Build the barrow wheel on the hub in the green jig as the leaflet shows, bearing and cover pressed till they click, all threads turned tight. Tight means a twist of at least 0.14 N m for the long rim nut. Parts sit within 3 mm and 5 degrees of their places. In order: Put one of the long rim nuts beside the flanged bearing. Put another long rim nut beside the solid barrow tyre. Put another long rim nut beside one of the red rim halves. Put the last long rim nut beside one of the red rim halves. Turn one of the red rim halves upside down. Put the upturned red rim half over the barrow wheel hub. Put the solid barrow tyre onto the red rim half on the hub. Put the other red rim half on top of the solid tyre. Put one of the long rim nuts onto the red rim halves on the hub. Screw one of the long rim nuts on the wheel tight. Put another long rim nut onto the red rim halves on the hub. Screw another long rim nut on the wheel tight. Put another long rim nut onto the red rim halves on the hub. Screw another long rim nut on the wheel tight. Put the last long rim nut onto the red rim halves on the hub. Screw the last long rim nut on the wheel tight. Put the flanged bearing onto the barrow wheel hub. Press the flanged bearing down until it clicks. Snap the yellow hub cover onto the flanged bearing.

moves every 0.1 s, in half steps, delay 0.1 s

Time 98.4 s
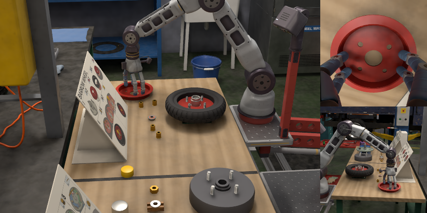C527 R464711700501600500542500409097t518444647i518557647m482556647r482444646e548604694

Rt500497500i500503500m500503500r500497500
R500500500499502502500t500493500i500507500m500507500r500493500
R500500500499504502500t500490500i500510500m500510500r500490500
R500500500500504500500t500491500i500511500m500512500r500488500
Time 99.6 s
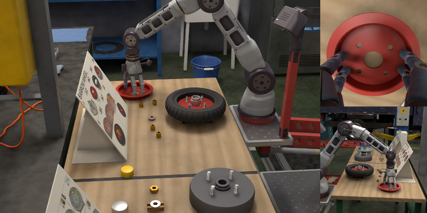C527 R464712700500600500540500409106t518439648i518561650m482560650r482440650e548605694

Ri500523491m500524490r500475490
R500498500t501482494i500524490m500526489r500474489
R500482500i500526489m500528488r500473488
R503462497i500527489m500529488r500471488
R508444492499502502500t501481494i500528488m500531487r500470487
R517436486500504500500i500530487m500532486r500468486
R535422469500506500500t501480493i500531486m500533485r500466485
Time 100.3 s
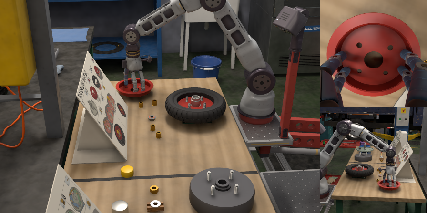C527 R465706699500600500540500408106t518439648i518561649m482560649r482440649e551603694

R555416452500508500500i500532486m500535485r500465484
R578426434500510500500t501479493i500533485m500536484r500463483
R593450420500512500500i500534484m500537483r500462482
R601468411500512500500i500536483m500538482r500460481
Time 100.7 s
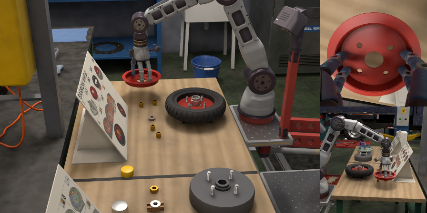C527 R476691689500600500534500406106t518439648i518561649m482561649r482441649e565595690

R604480410498512499500t501478493i500537483m500539481r500459480
R606488410498510499500i500538482m500540480r500457479
R607494409499510497500i500539481m500541479r500456477
R605496408499510497500i500540480m500542478r500454476
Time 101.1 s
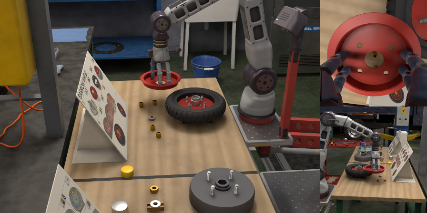C527 R498686670499600500526501403106t518440648i518562649m482561649r482441649e585589687

R605498408498510499500i500541479m500543477r500453475
R601496411498510499500t502477492i500542478m500544476r500452474
R593500420499510497500i500542477m500544475
R569510440499506497500i500543476m500545475
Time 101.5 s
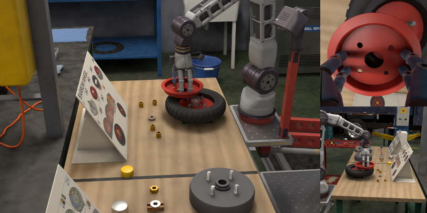C527 R520686651499600500518501402106t518440648i518562649m482562649r482441649e600587688

R544518462498504499500t502476492i500544476
R519512482i500544476m500545475
hold
Ri500544475
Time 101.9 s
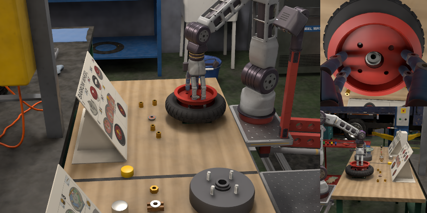C527 R530689642499600500514500401106t518441648i518563648m482562649r482441649e603587689

R500496500
Rt502475492
hold
R501500503500498500500t502475491
R502506505503496499500t502474491
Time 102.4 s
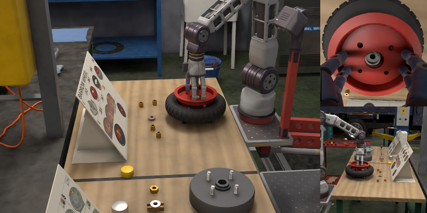C527 R530689642500600500515500401106t518441648i518563648m482562649r482441649e603587689

R502512505
R502516501
R502518501
R500520500
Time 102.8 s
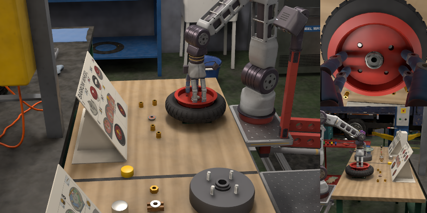C527 R531693642500600501516501401106t518440647i518562648m482562649r482441649e602587688

R500526500
R500526500
R500514500
hold
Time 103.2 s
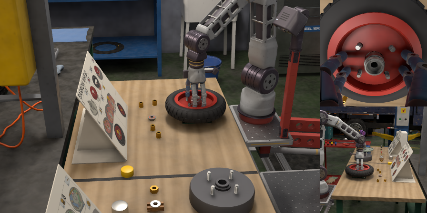C527 R531698642500600501517501401106t518440648i518562648m482562649r482441649e599587687

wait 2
R500496500t501480494i500534484m500536483r500462482
R500494500t500497498i500509496m500510495r500487495
Rt500501499i500501498m500500498r500497497
Rt500502499i500499498m500495498r500497497
Rt500503500i500497499m500498499r500499498
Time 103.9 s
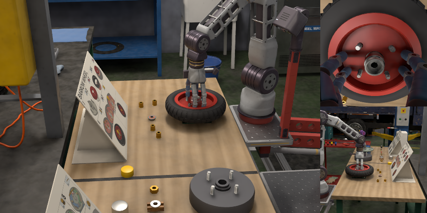C527 R531697642500600501517501401105t518441646i518561647m482561647r482443648e600587687

R500498500500500500500i500496500m500496500r500501499
Rt500506501i500488502m500490501r500510501
R500500500t500521500i500467500m500468499r500532499
R500496500t500533497i500452493m500453493r500548493
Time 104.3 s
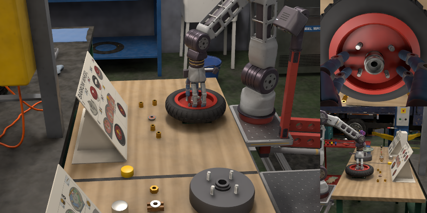C527 R531697642500600501517501401092t518446647i518554647m482553647r482447647e600587687

R500474500t500496499i500504499m500505499r500495499
R495450496499502502500t500483500i500505500m500505500r500496500
R481446479504512506500t500482501i500512502m500510502
R463454460508522508500t500499499i500499499m500492499
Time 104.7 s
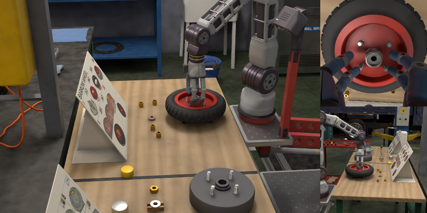C527 R530691642499600501516501401068t518454647i518537647m482538647r482462647e602587688

R440470437510534513500t500508500i500500499m500489500
R424484424512542518500t500510500m500488500
R417496414512546523500t500511500m500495500
R417502414509546524500t500511500i500501500m500495500
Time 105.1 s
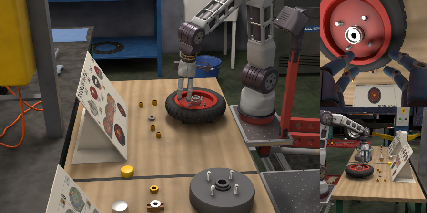C527 R516684628490599511488510401065t518457647i518538646m482527647r482461647e593589680

R419516415508548527500t500511500
R423532421507550529500t500511500
R432554430504550532500t500508500i500499500
R443572441504546532500t500508498i500485498m500487496r500516497
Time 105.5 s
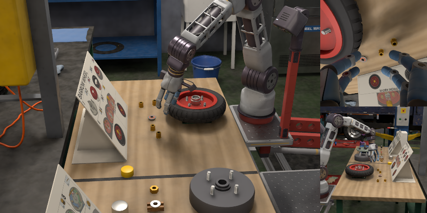C527 R501687613479595522456511411054t518469647i518538646m482524647r482461647e577595662

R460574457502536527500t500501500i500499500m500499500r500501500
R474562474499526522500t500503500i500498500m500502500r500502500
R489534489499514513500i500499501r500500501
Ri500494501r500506500
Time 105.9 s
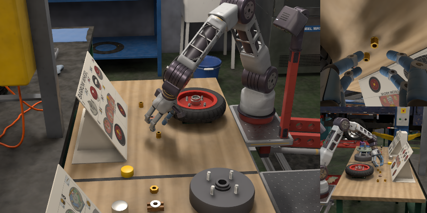C527 R490702604468589531431501427043t518475646i518534646m482521646r482466647e568604648

Ri500491500r500509500
Ri500495500r500505500
Ri500495500r500505500
Rt500510497i500486496m500486496r500514496
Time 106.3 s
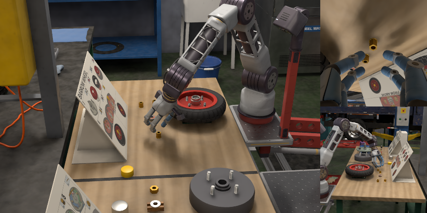C527 R491703603467589531431500428034t518476646i518526647m482523646r482474647e568605647

R499508502t500500501i500499500m500500501r500501500
R497522503500498500500t500498501i500501501m500502501r500500501
R497534503i500505502r500495502
R497534501500498500500t500498500
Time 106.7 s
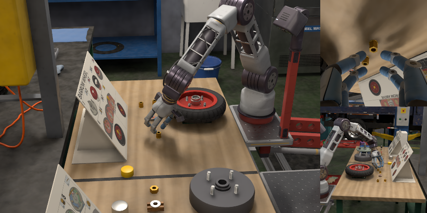C527 R490706604467589531431500427029t518477647i518522646m482521646r482477646e567605647

R500524500
R500512500
hold
hold
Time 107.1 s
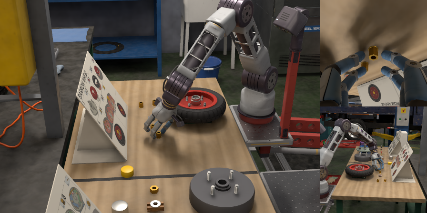C527 R490710604467589531432500427031t518477647i518523647m482523647r482476647e566606645

Rt500504500i500496500m500496500r500504500
Rt500505500i500495500m500495500r500505500
Rt500505500i500495500m500495500r500505500
Rt500505500i500495500m500495500r500505500
Rt500505500i500495500m500495500r500505500
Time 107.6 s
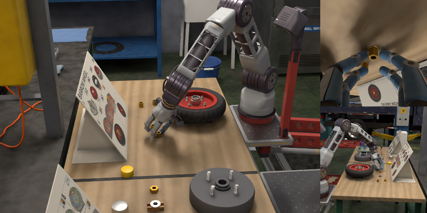C527 R490710604467589531432500427021t518482647i518519647m482519647r482481647e566606645

Rt500505500i500495500m500495500r500505500
Rt500505500i500495500m500495500r500505500
Rt500500499i500499500m500495500r500505500
Rt500499500m500495500r500505500
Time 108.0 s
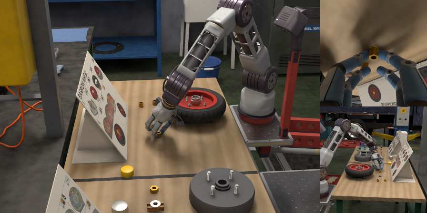C527 R490710604467589531432500427014t518486647i518516647m482513647r482486647e566606645

Rm500495500r500506500
Rm500495500r500506500
Rm500495500r500506500
Rt500505498i500493498m500496498r500504498
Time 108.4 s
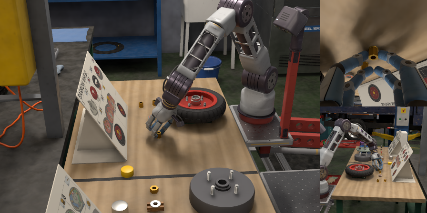C527 R490710604467589531432500427016t518484647i518516647m482508647r482493647e566606645

Rt500510496i500486494m500490494r500510494
Rt500514494i500480491m500484490r500516490
Rm500484491
hold
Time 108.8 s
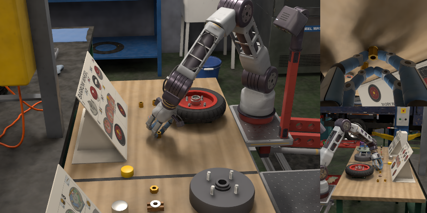C527 R490710604467589531432500427012t518486646i518513646m482506645r482495645e566606645

hold
R500478500
R501454503
R505438509
R509432515500498500500
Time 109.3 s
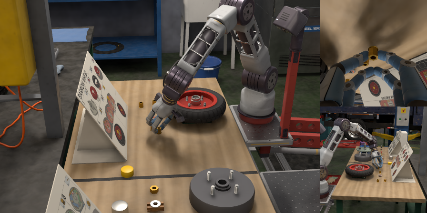C527 R490704604467589531432500427012t518486646i518513646m482506645r482495645e567605647

R517414527500496500500
R527402544500496500500
R542414570500496500500
R553440590500494500500
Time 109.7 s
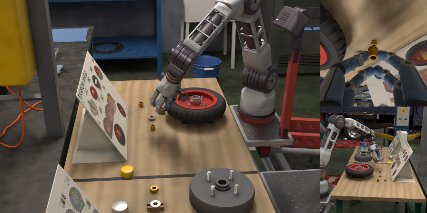C527 R495685611466589529434499425012t518486646i518513646m482506645r482495645e575598656

R562466605503494499500
R566486609503494499500
R566500609
R564508606500496500500
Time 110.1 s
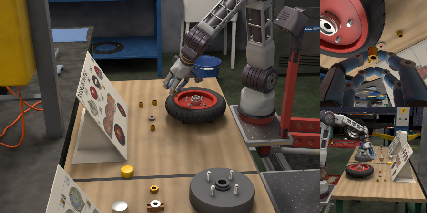C527 R508679634464589528438500422012t518486646i518513646m482506645r482495645e591589676

R554520588
R541528567501498498500
R523536538
R512536518
